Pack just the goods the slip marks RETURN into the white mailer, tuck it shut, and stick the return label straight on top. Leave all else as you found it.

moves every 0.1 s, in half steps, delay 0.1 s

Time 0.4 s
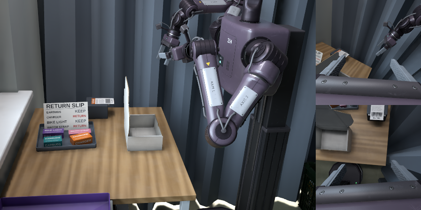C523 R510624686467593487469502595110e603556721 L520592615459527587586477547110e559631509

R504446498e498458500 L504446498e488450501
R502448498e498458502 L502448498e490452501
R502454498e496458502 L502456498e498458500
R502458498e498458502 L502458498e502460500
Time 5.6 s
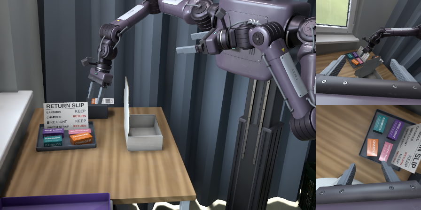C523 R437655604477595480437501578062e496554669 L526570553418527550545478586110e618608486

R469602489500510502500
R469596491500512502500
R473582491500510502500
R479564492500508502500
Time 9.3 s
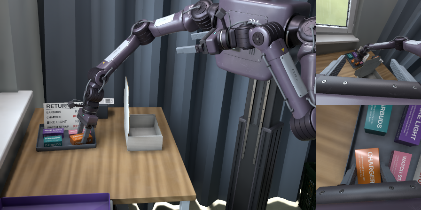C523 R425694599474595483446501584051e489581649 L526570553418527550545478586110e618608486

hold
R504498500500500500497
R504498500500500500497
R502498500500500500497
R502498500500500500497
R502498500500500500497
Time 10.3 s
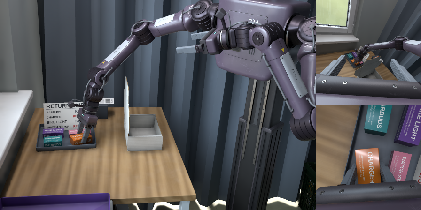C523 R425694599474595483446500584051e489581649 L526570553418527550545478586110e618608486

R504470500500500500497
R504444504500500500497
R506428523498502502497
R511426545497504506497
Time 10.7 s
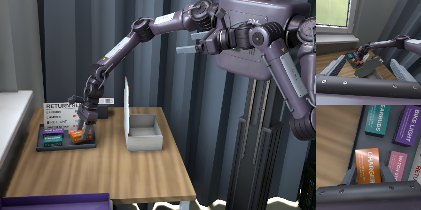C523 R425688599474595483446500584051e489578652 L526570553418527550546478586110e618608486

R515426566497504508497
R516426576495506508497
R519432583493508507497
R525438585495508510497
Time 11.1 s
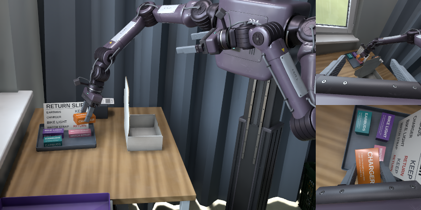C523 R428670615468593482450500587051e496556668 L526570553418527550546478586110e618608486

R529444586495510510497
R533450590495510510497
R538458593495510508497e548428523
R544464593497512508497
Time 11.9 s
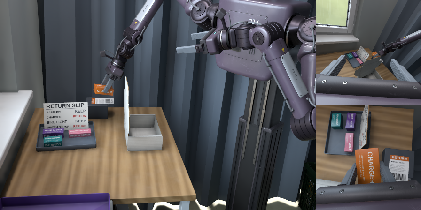C523 R443654653454587483465500594051e513528676 L526570553418527550546478586110e618608486

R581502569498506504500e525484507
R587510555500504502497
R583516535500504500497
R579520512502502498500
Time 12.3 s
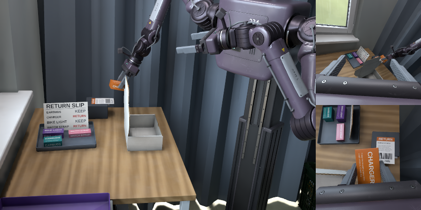C523 R461654668450585484470500595051e519523677 L526570553418527550546478586110e618608486

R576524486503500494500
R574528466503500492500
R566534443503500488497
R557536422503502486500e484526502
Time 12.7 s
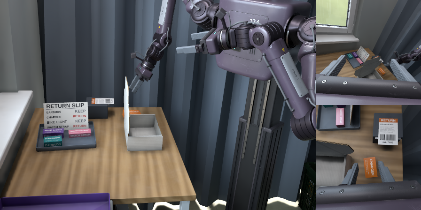C523 R477660666453587486471500596048e518524677 L526570553418527550545478586110e618608486

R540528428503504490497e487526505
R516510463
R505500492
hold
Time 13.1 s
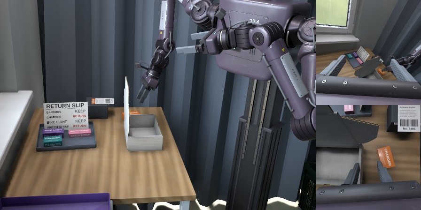C523 R485666653459590489473500596042e515529678 L526570553418527550545477586110e618608486

R502498500500500500525
R499512514500496500500
R492530533500490500500
R487548551500486500500
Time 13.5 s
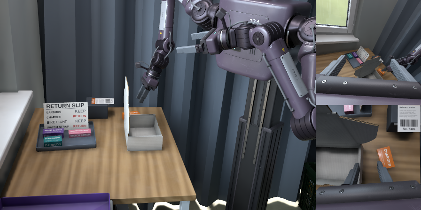C523 R485667654459590488472500596042e514529678 L526570553418527550546478586110e618608486

R483558563500484500500
R484556559500484500500
R487544549500486500500
R495526530500492500500
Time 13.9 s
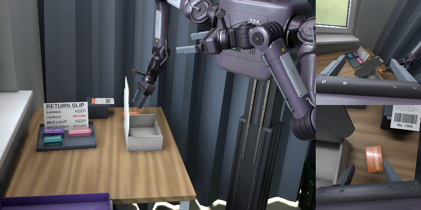C523 R481680668461591483460500591067e506543676 L526570553418527550545478586110e618608486

hold
hold
hold
hold
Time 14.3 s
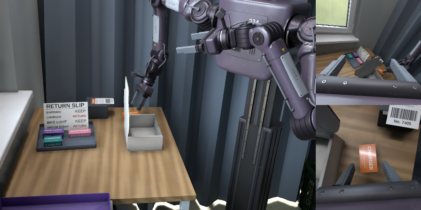C523 R480682670462591482458500591067e505544676 L526570553418527550545478586110e618608486

hold
R502500502
R502500502 L506498501e488512515
Le488512517
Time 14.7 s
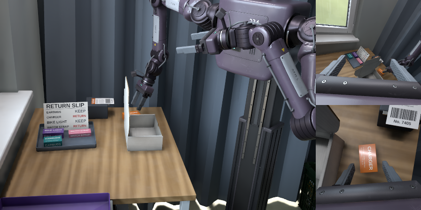C523 R480683670462591482458500591067e505545676 L526570553418527550545478586110e618608486

hold
hold
R494518495
R487538491
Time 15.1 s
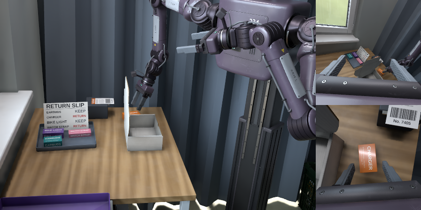C523 R480683671462591482458500591067e504546675 L527570553418527550546478586110e617610488

R483542490
R485536492
R489532493
R490528495
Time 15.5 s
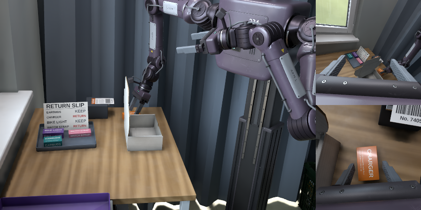C523 R476691669462591482458500591067e501553673 L526570553418527550545478586110e617610488

R496516498
hold
hold
R502498500500498500497
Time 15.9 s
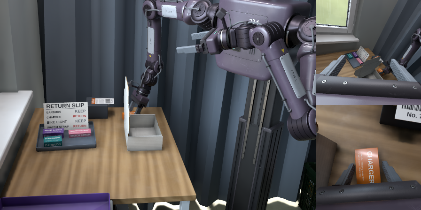C523 R475696668462591482458500591067e499558672 L527570553418527550545478586110e617610488

R502498500500498500497
hold
hold
R502498500500500500497
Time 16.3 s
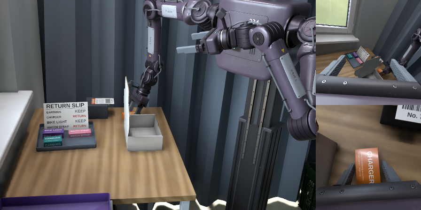C523 R475696668462591482457500590064e499558672 L527570553418527550545478586110e617610488

R502498498500500500497
R502498498500500500497
R502498500500500500497
R502498500500500502497
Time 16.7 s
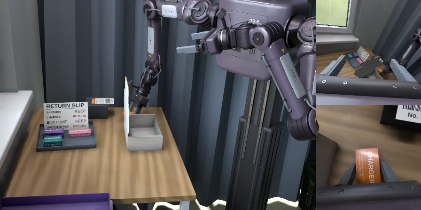C523 R475696668462591482457500590058e499558672 L527570553418527550545478586110e617610488

R502498500500500502497
R502498500500500500497
R502498500500500500497
R502498500500500500497
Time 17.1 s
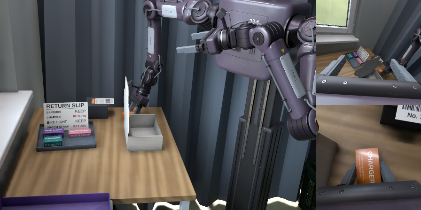C523 R475696668462591482457500590051e499558672 L527570553418527550545478586110e617610488

R504498500500500500497
R504498500500500500497
R502498500500500500497
R502498500500500500497
R502498500500500500497
R502498500500500500497
R502498500500500500497
R502498500500502500497
R502498500500502500497
R502498498500500500497
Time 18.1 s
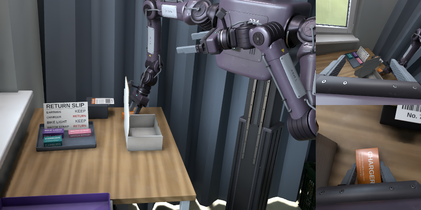C523 R475696668462591482457500590051e500558672 L527570553418527550545478586110e617610488

R502494498500500500497
R502472498500500500497
R506446497500500502497
R516432484500502502497
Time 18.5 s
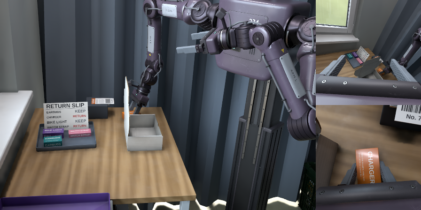C523 R475693668462591482458500591051e500555673 L526570553418527550545478586110e617610488

R528428465500504502497
R538428448500506504497
R543432436498508504497
R540446424498512502497
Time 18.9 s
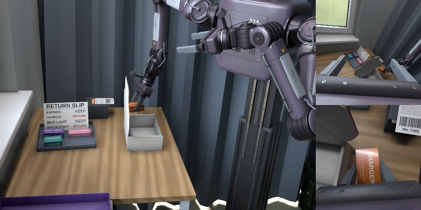C523 R480678661460590483460499592051e507540676 L527570553418527550546478586110e617610488

R531464415498518500497
R518490409500522498497
R506510408500522498500
R498518419500520498500
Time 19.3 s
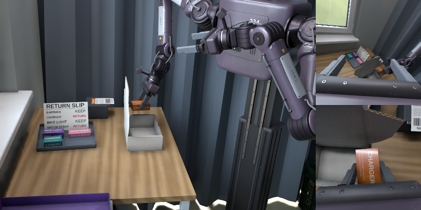C523 R486670642458590488473500596051e510536677 L527570553418527550546478586110e617610488

R496518439500516498500
R499508468500510498500
R503500490
R506498501500500500497
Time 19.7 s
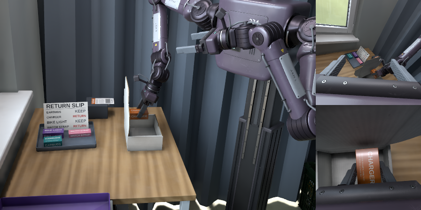C523 R485674628458591494485500599051e505545675 L526570553418527550545477586110e617610488

R504498500500500500497
R502498500500500500497
R500498500500500502497
R502498500500500502497
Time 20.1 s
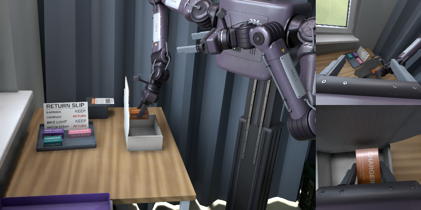C523 R486674629458591494485500599051e505545675 L527570553418527550545478586110e617610488

R504498500500500500497
R504498500500500500497
R502498500500500500497
R504498500500500500497
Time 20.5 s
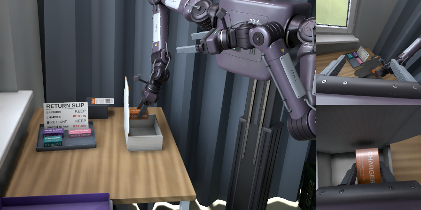C523 R486674629458591494485500599051e505545675 L527570553418527550545478586110e617610488

R502498500500500500497
R502498500500500500497
R502508500500500500497
R504530498500500500497
R504550498
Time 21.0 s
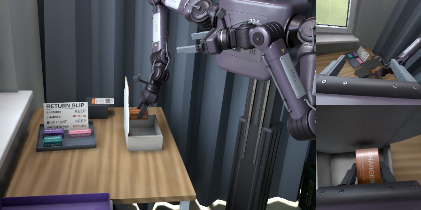C523 R485675629458591494485500599051e504546675 L527570553418527550545478586110e617610488

R504562500
R504560500
R502548500
R504536500
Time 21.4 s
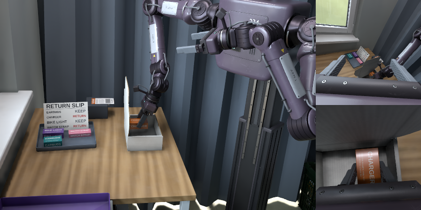C523 R485688628458591494485500599051e499557671 L526570553418527550545478586110e617610488

R504528500
R504518500500500500512
hold
hold
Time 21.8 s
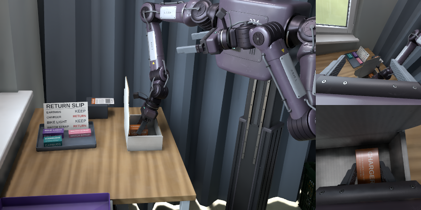C523 R486695628459591494485500599051e497563668 L527570553418527550545478586110e617610488

hold
hold
hold
hold
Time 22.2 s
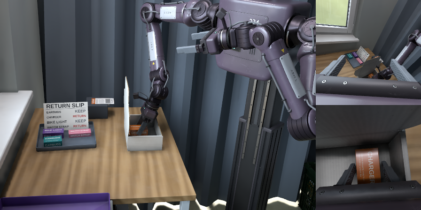C523 R486695628459591494485500599063e497563668 L527570553418527550545478586110e617610488

hold
R508470501
R514440503
R519424508500498500500
R518420516500496500494
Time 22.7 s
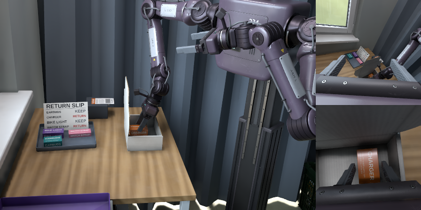C523 R487688629459591494485500599063e498558671 L526570553418527550546478586110e617610488

R511430545501492494500e549414531
R502444577501488490500
R492456594501486490500
R483462599503488492500
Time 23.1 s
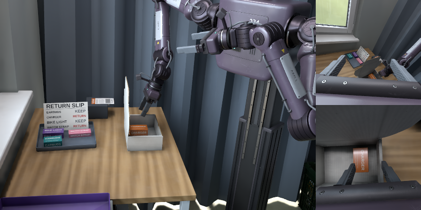C523 R489673639463592492479500598059e508539677 L527570553418527550546478586110e617610488

R468466597
R454468592500502504500
R439470580497506514500e520482504
R429474567496508518500e515498508
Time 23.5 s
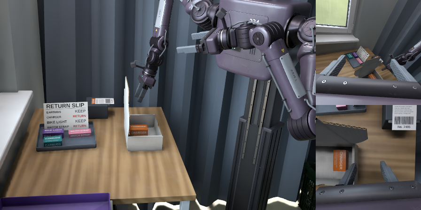C523 R480665662464593491475500597057e517525677 L527570553418527550546478586110e617610488

R425476544496508518500
R427478524496506518500
R416476499496504522500
R404476478495502524500
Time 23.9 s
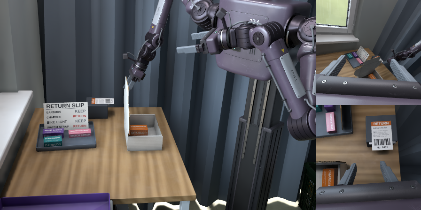C523 R465660671453588490480500598057e518526678 L527570553418527550545478586110e617610488

R402478455496498520500
R410480440498496516500
R421486427499492512500e480532500
R430492416497488508500e478538500
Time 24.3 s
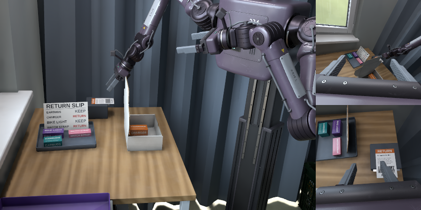C523 R443656662440579487479500598057e515531678 L527570553418527550545478586110e617610488

R439500411500488504500
R447506408502488500500
R459514415502490496500
R470522424503492494500
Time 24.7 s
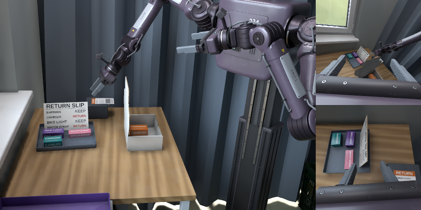C523 R428656642439577481470500595057e508540677 L527570553418527550545478586110e617610488

R480536427503494490500
R487554428503498486500
R498576441506504481500
R509590455508508479500
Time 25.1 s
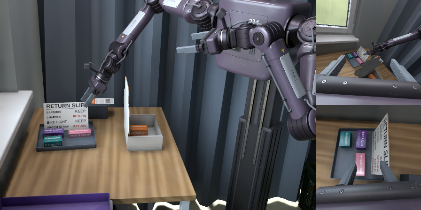C523 R422667624448583481466500594057e497556669 L527570553418527550545478586110e617610488

R514582467506510481500
R514564479506510485500
R511534491503506492500
hold
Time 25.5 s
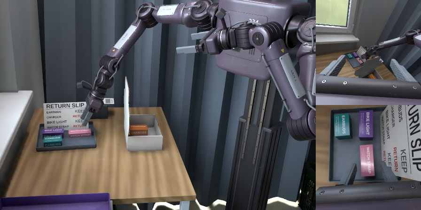C523 R424683618458590488473500596057e492566662 L526570553418527550545478586110e617610488

hold
hold
hold
hold
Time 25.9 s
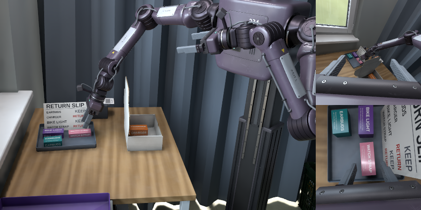C523 R425685618459591489473500596057e492567662 L527570553418527550545478586110e617610488

hold
R502496498
hold
hold
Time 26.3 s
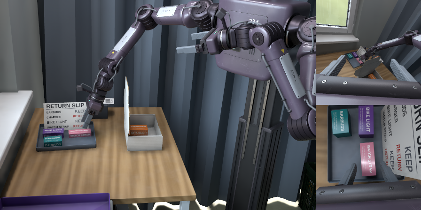C523 R424685617459591489473500596057e492567662 L527570553418527550545478586110e617610488

R502498500
hold
R498506498
R492522497
R488530497
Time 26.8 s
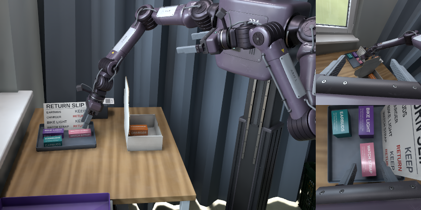C523 R424686617459591488473500596057e491569660 L527570553418527550545478586110e617610488

R488530497
R488528497
R490526497
R494518497
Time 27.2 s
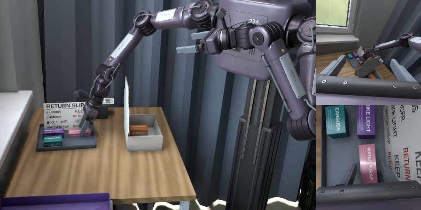C523 R421693616459591488473500596057e490574656 L526570553418527550545478586110e617610488

hold
R502498502
R502496500500500500497
R502498500
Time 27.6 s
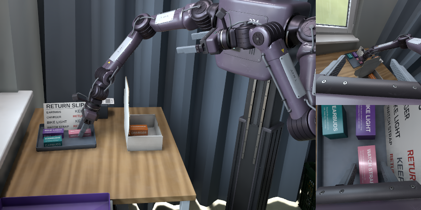C523 R420695616459591489473500596057e490576655 L527570553418527550545478586110e617610488

hold
R504498500500500500497
R504496500500500500497
hold
